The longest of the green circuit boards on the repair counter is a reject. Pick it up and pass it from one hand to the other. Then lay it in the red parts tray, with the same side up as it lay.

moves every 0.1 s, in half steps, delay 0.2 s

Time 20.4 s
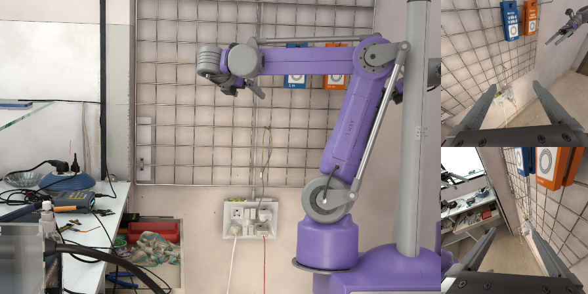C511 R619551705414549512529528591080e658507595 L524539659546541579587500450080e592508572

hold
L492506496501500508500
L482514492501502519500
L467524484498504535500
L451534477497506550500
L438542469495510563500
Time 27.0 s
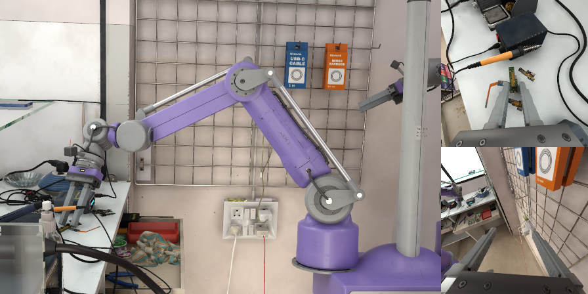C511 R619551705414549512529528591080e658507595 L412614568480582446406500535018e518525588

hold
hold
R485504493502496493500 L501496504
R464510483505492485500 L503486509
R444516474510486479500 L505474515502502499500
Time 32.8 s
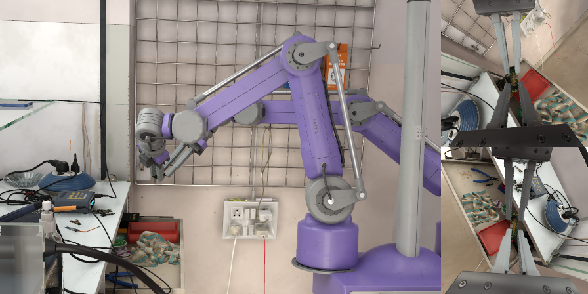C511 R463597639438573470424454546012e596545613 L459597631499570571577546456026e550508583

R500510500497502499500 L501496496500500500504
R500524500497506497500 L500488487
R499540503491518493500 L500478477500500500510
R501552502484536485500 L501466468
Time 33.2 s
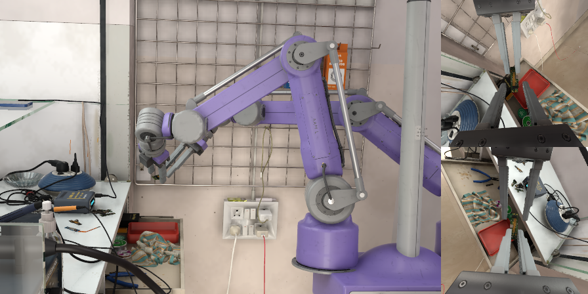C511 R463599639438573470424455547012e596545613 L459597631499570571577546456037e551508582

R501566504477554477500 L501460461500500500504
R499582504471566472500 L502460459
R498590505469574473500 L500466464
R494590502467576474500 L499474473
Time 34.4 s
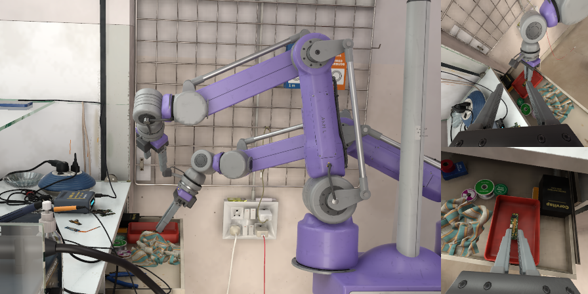C511 R459642639446584491485501599012e586560611 L459584618499570571577546456051e556507580

hold
R500502500
R500506500
R500510500
R500512500
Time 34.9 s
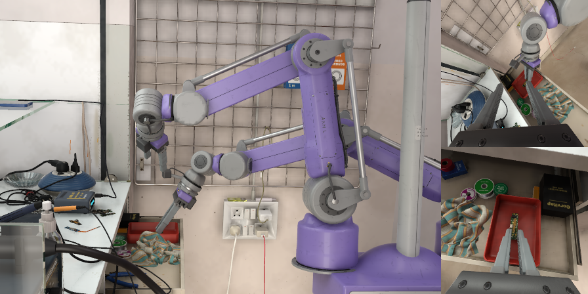C511 R459642639446584491484501599012e586560611 L459584618499570571577546456051e556507580

R500510500
R500508500
R500508500
R500508500
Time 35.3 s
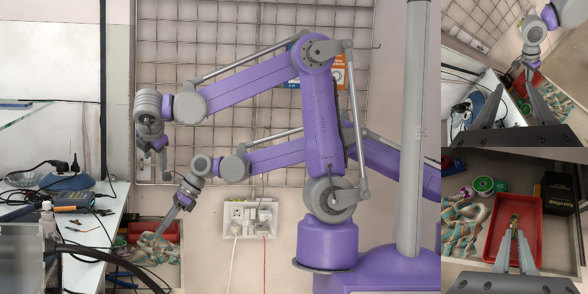C511 R459645639446584491484501599012e585561611 L459584618499570571577546456051e556507580

R500500500
hold
hold
hold
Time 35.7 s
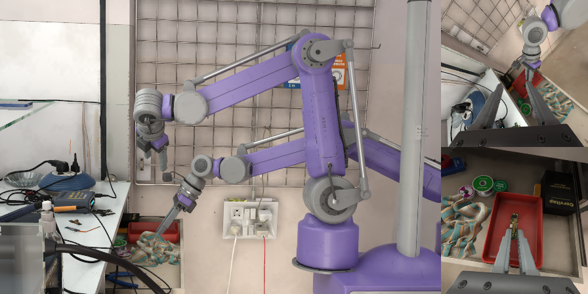C511 R459645639446584491484501599012e585561611 L459584618499570571577546456051e556507580

hold
hold
hold
R500498500
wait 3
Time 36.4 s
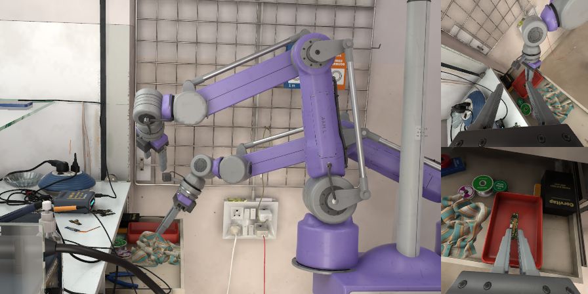C511 R459644639446584491484501599012e585561611 L459584618499570571577546456051e556507580

R500500500500500500516
hold
hold
hold
hold
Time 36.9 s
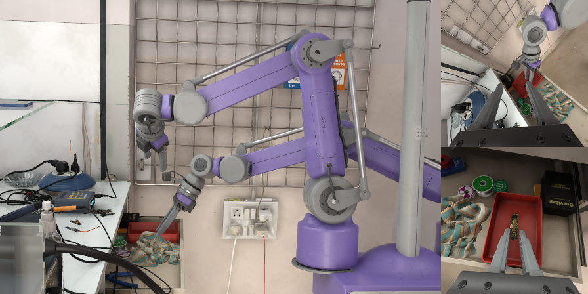C511 R459644639446584491484501599026e585561611 L459584618499570571577546456051e556507580

hold
R500494500
R503486501
R511468500
R520446503
R532426505
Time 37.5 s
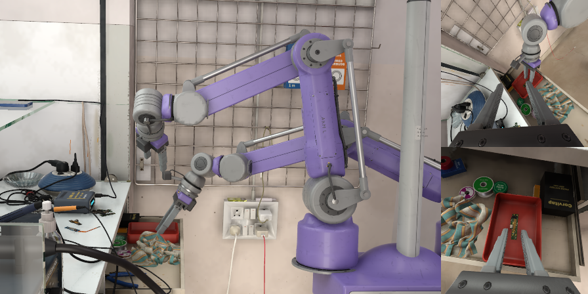C511 R460642640446584491484501599028e587558611 L459584618499570571577546456051e556507580

R543412508
R550410507
R550418509
R541434508
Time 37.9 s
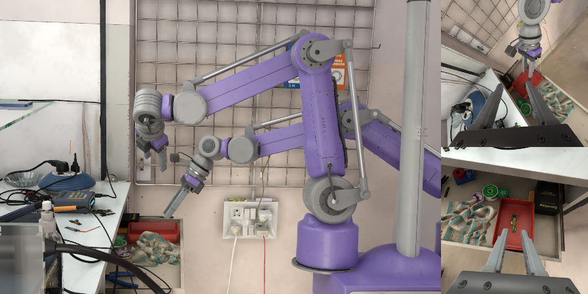C511 R468625641446584491484501599028e596543610 L459584618499570571577546456051e556507580

R529456504
R516478503
R505492502
hold
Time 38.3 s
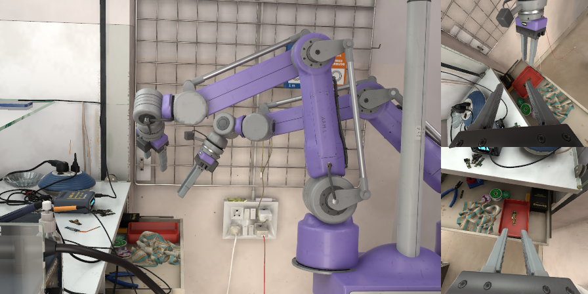C511 R476612642446584491484501599028e602534609 L459584618499570571577546456051e556507580

hold
hold
hold
hold
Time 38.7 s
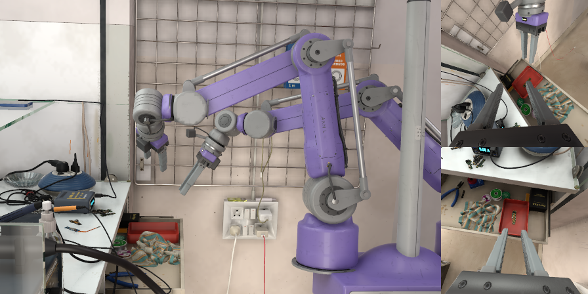C511 R476612642446584491484501599028e602534609 L459584618499570571577546456051e556507580

hold
hold
hold
hold
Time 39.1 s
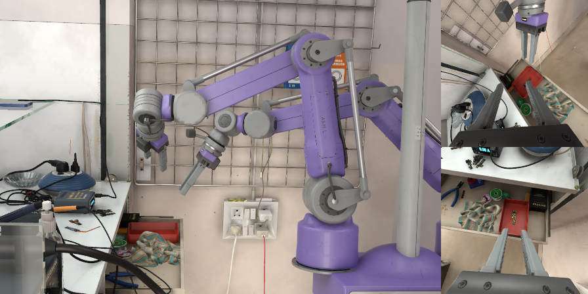C511 R476612642446584491484501599028e602534609 L459584618499570571577546456051e556507580

hold
hold
hold
hold
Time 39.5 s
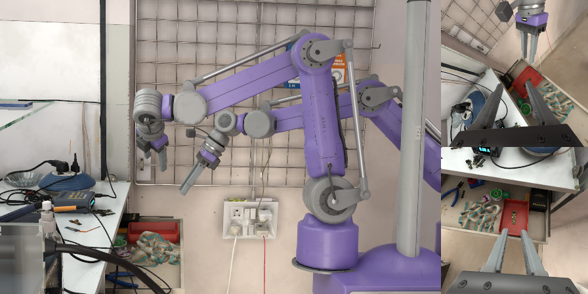C511 R476612642446584491484501599028e602534609 L459584618499570571577546456051e556507580

done
